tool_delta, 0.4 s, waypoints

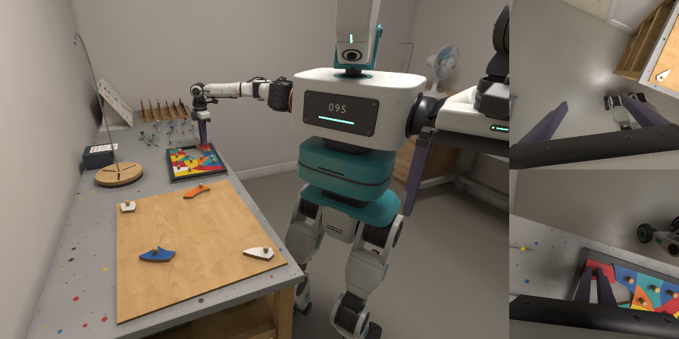R -265 523 1324, 0 100 0, 50 0 -87, 13. L 296 262 328, 0 100 0, -78 0 63, 128. Base. Camera 573, -1 46 89, 100 2 0

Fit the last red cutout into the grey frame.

R505498508500500500488 L500500500 B500500500
